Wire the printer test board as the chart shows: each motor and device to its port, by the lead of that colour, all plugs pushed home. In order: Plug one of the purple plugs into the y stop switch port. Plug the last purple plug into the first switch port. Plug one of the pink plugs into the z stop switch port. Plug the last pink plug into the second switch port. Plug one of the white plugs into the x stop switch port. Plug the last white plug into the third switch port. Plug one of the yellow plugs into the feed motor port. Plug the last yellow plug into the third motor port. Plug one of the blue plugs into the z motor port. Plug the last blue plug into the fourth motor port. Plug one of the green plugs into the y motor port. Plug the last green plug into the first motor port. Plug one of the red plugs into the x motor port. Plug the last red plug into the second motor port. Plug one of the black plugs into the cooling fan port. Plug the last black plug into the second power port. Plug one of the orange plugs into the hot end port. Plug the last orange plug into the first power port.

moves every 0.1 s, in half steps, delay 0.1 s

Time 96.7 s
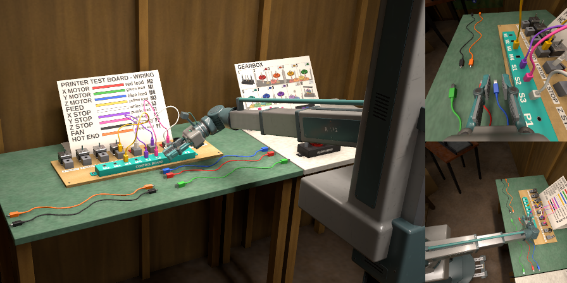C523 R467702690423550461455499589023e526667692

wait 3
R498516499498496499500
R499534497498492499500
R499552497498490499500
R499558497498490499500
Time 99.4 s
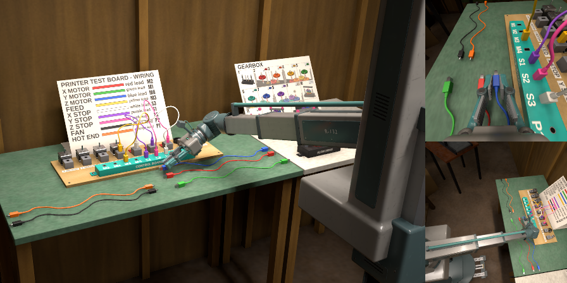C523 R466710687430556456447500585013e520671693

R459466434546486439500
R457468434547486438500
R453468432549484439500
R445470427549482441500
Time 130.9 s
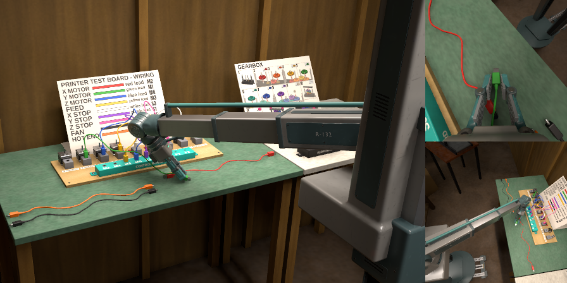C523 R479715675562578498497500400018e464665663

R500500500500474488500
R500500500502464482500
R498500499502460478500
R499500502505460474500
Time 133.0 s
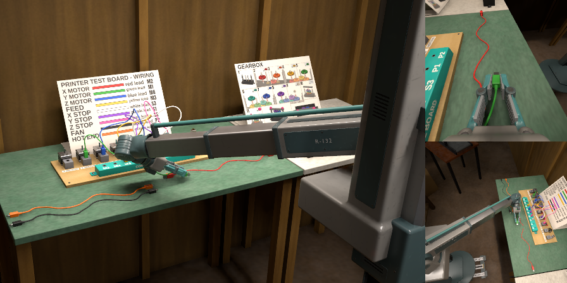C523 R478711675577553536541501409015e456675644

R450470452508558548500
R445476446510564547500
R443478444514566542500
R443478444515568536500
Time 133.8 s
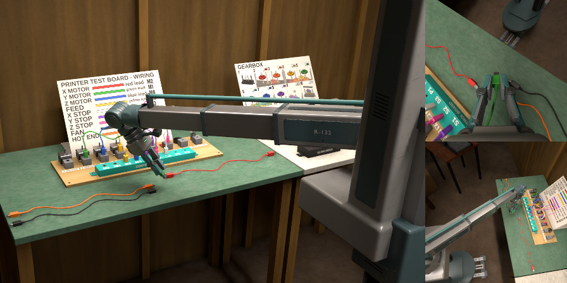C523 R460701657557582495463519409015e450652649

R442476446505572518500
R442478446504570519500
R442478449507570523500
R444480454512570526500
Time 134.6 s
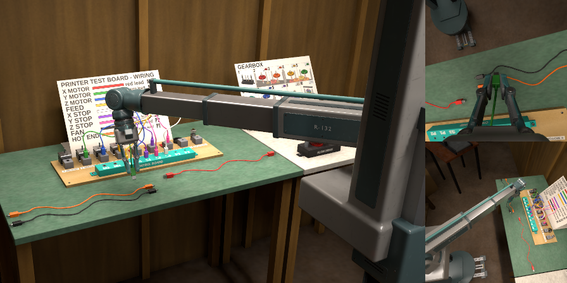C523 R440694641517595474404510472015e452638646

R455494511525572506500
R457496522525570502500
R461500532525570497500
R464502538525572495500
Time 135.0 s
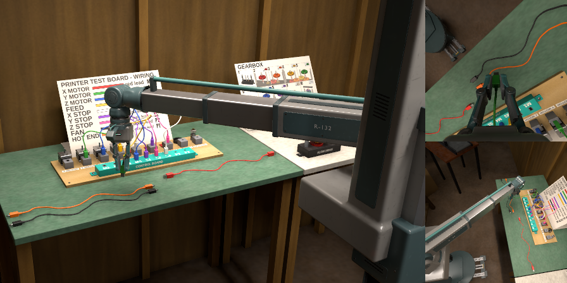C523 R432693643505599484402507516015e453635642

R466504542524572492500
R466504545525572490500
R464504548525570490500
R461506553525568487500
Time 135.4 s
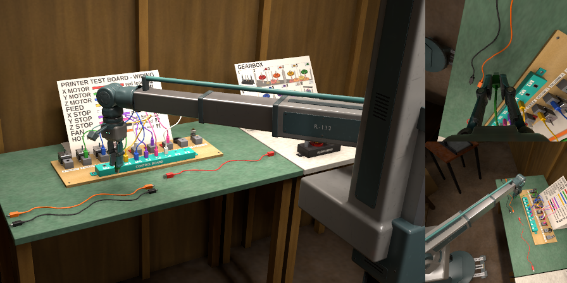C523 R426693651506600497419506558015e447635642

R453514570525564487500
R443520585524556485500
R440526594519536486500
R442526591512518489500
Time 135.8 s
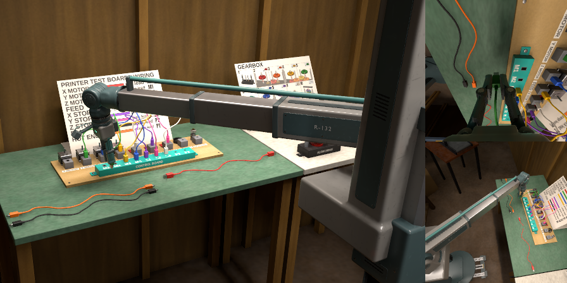C523 R417696664515599508446501584015e434637647

R454522575507504493500
R467514555
R482508531
hold
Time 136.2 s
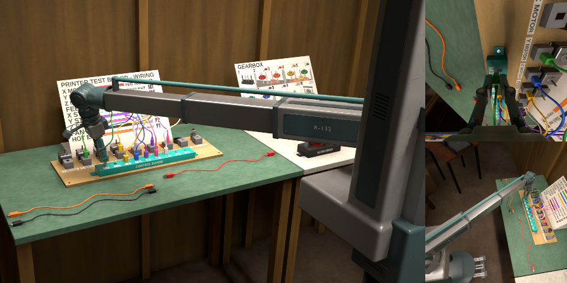C523 R409699676520597511450500586015e421642658

R498502503
hold
hold
R500506500
R498514499
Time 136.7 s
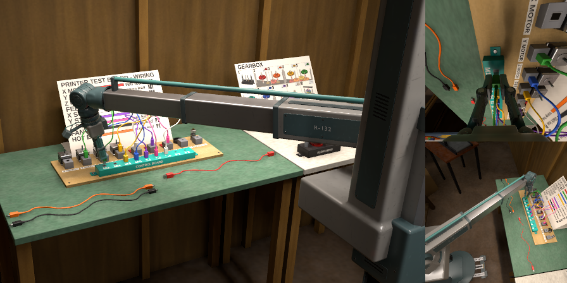C523 R409700677520597512449500586015e420642660

R498518499
R498518499
hold
R500506500
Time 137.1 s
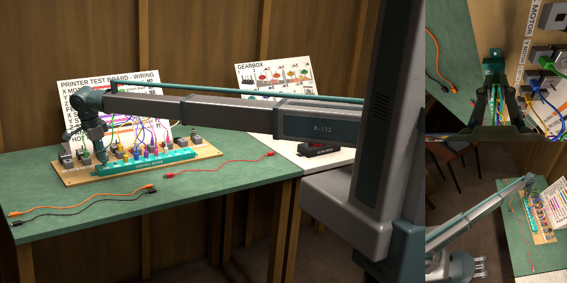C523 R409702677520597512449500586015e420644660

hold
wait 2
R500512500
R500520500
R500526500
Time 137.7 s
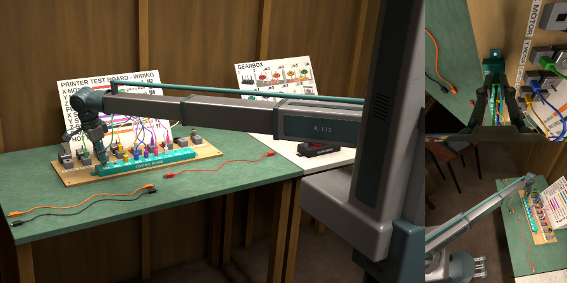C523 R409703677520597512449500586015e420645660

R500528500
R499526502
hold
R500512500
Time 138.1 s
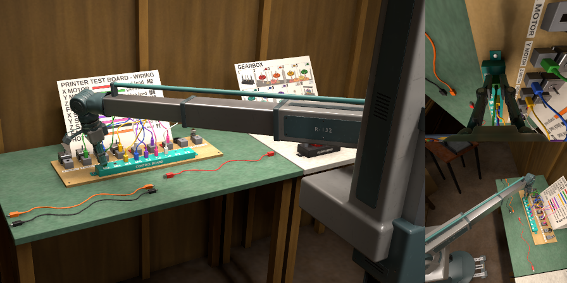C523 R409705677520597512449500586015e420647660

R500506500
R500502500
R500498500
hold
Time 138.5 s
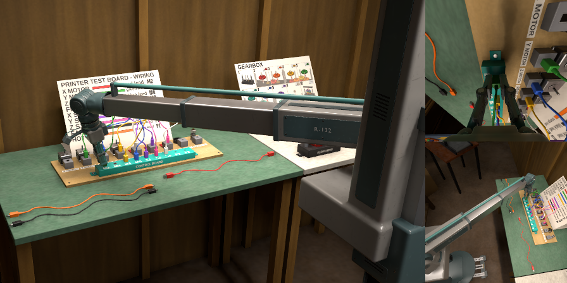C523 R409705677520597512449500586015e420647660

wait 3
R498496499
hold
hold
R498496499500500500514
R500496500500500500508
hold
hold
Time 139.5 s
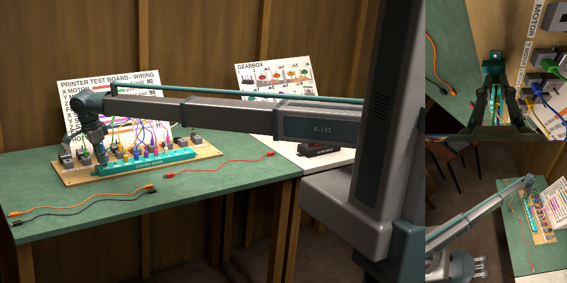C523 R409704677520597511449500586019e420646660

R498490499
R493468496
R493440477
R499420450
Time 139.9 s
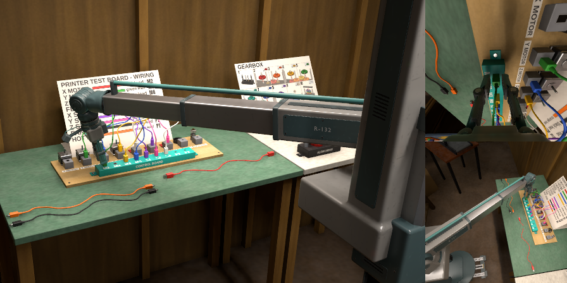C523 R408702677520597511449500586023e420644660

R517422418498500503500
R540434393495500508500
R570462402486500522500
R600486440474500540500
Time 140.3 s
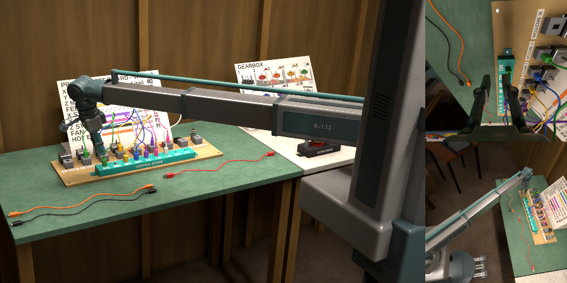C523 R410689665518598510449500586023e423632649

R619506488465500558500
R626518521460502567500
R624526539459502568500
R624530551460502570500
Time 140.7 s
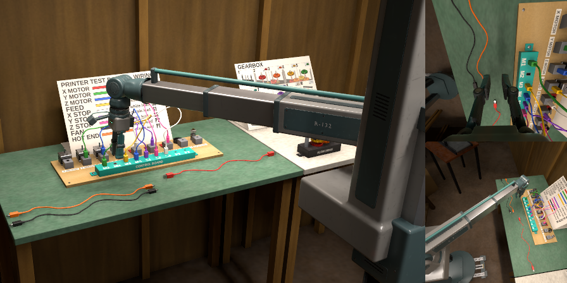C523 R429689658489599492449501586023e458631651

R626536559460500570500
R625540568460502570500
R618542571463502564500
R609542570467502559500
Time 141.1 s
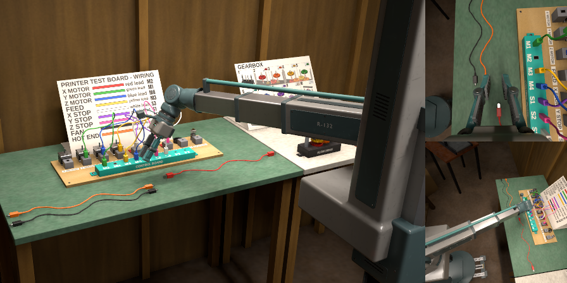C523 R451695668450581470449501586023e498645669

R592536561471500548500
R568528546478500538500
R543518530487500525500
hold
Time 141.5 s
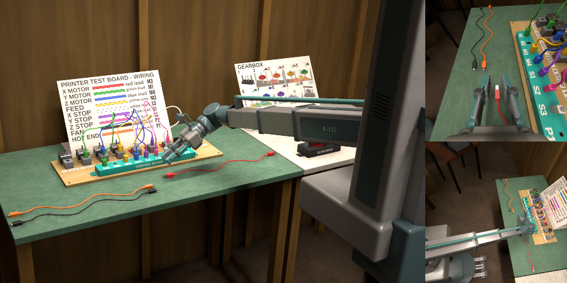C523 R468701679428555458450500586023e524664684

hold
hold
R500500500
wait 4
R500502500
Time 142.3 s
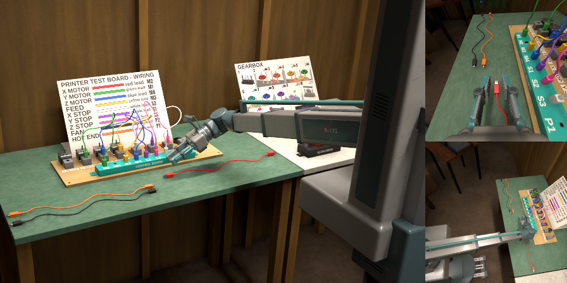C523 R471702680425550457450500586023e528667686

hold
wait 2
R500516500498498499500
R500534500498496499500
R500550500
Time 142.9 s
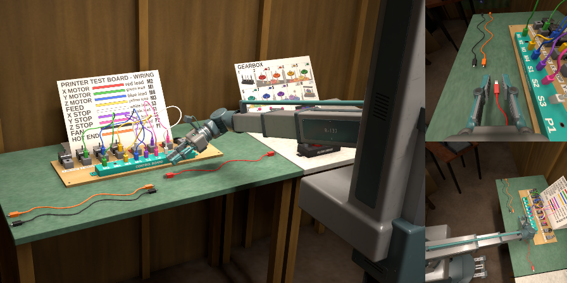C523 R471703680425550456450500586023e528668686

R500556500500496500500
R501552498
R500540500
R500522500
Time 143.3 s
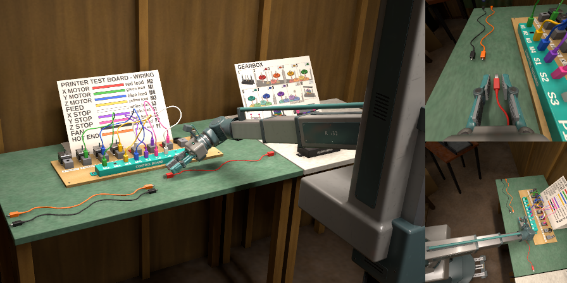C523 R471712680426550454448501585023e527676688

R500510500
hold
R500500500500500500477
hold
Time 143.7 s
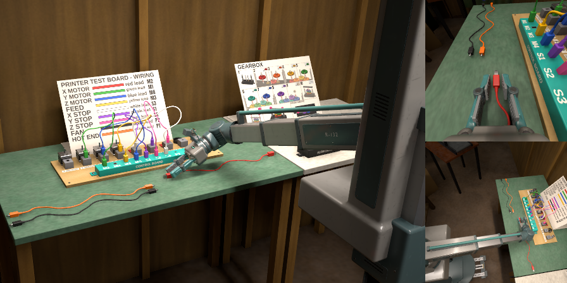C523 R471715680426550454447500585023e527678688

hold
hold
hold
hold
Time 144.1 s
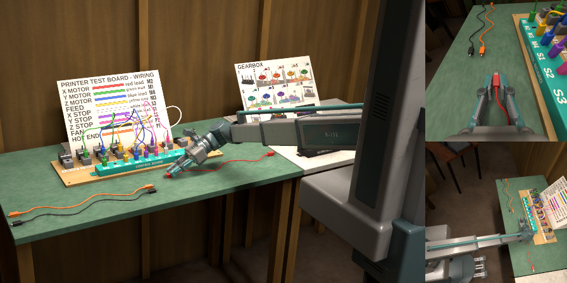C523 R471715680426550454447500585013e527678688

hold
hold
R495478497503498495500
R488458490508498491500
R467450474520494472500
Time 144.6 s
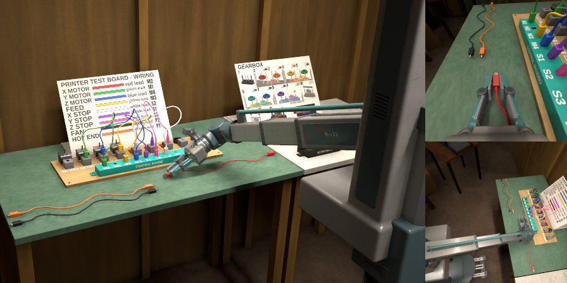C523 R470713680427551454447500585013e527677688

R446456458532490457500
R429464448543486444500
R424466444548486440500
R421466442549486439500
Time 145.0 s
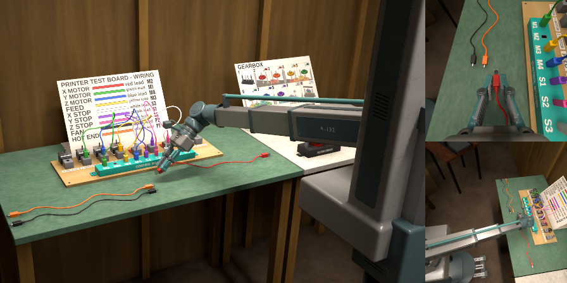C523 R461706673447576463441499581013e512660679

R417466437550484440500
R405470430551482442500
R396472422551480447500
R387478416547478452500
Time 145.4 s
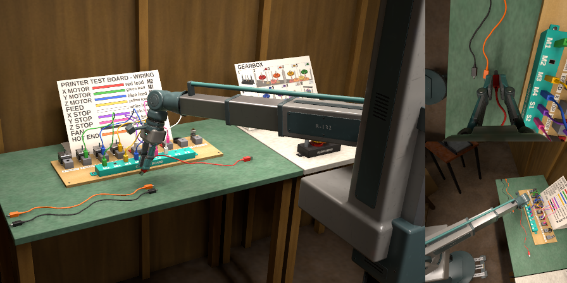C523 R446700661481597486433498574013e482643659

R381484412545476460500
R379490411539474468500
R378494408536472473500
R378494408535472475500
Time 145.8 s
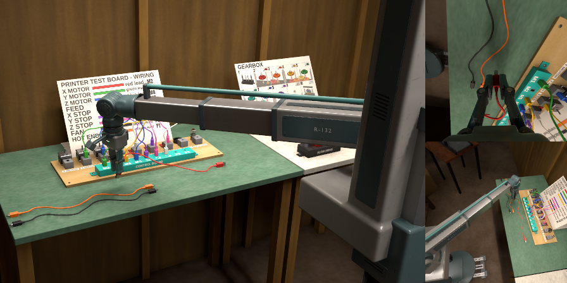C523 R425697646505599512422497563013e449639634

R377496407535470475500
R374496415536468478500
R378494431535460479500
R400492489529448485500
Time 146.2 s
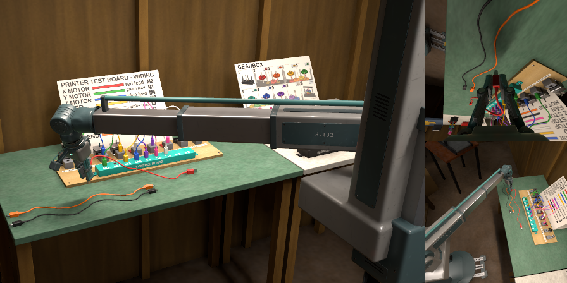C523 R403696630515593534411498546013e422641609

R428492549521436490500
R459494605510426495500
R479496629504422498500
R491498629503420499500
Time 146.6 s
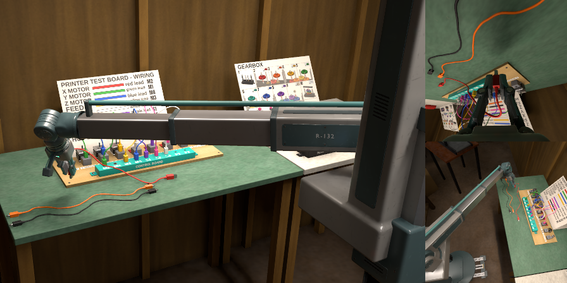C523 R390695639505587549400500509013e411643604

R491502622500422500500
R483508620500426500500
R471514626500436500500
R457520622502458501500
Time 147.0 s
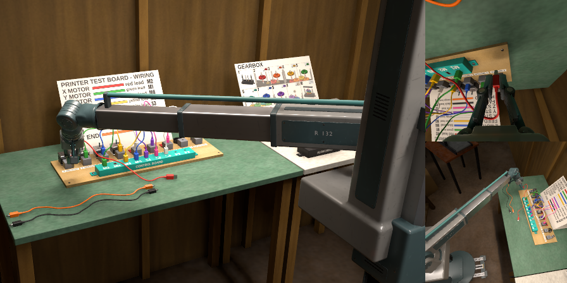C523 R388696661483587546407501463013e421644624

R450520611502478501500
R452518586
R466514561
R480508535
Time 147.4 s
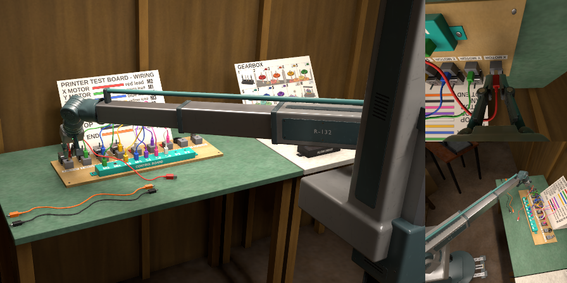C523 R380700679476587544413501450013e417647644

hold
hold
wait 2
R500506500
R502512501499502497500
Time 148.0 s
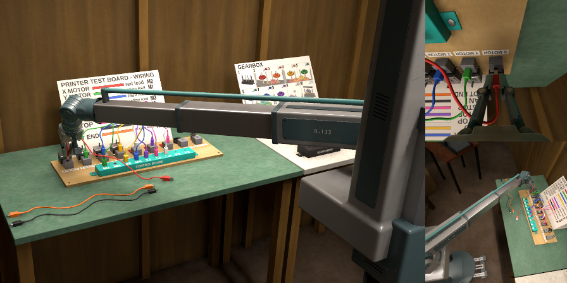C523 R378700682476587544413501450013e415648648

R502518501
R500518500
hold
hold
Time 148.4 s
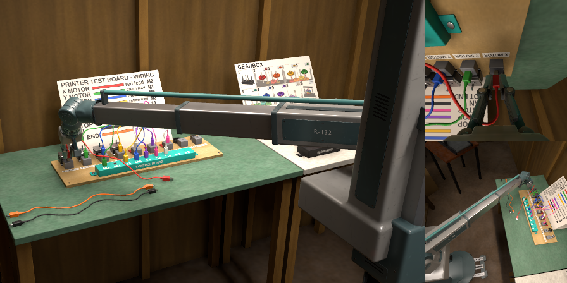C523 R378703682477587544413502451013e414650648

hold
R502512501
R502520501
R502528501
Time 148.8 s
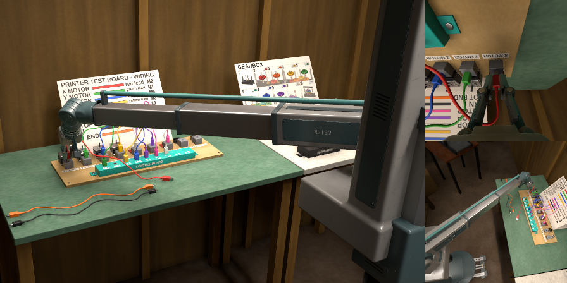C523 R378703682477587544413502451013e414651648

R500528500
R500526500
hold
R502510501
